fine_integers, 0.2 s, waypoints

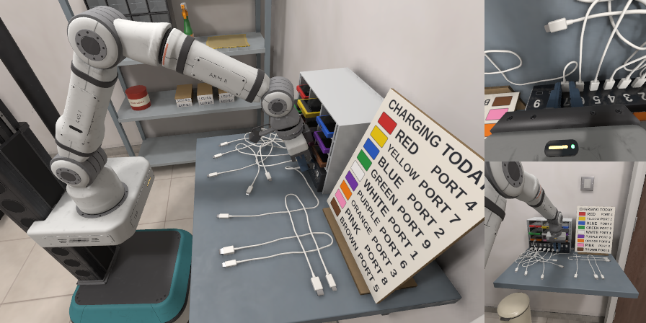R 704 -39 36, 35 3 -94, -10 99 0, 15. Camera 559 -555 508, -3 75 -66, 100 0 -5
70437,-3921,3628,-1465,27766,214,1522

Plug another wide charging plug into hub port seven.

70817,-3894,3529,-1446,27732,228,0
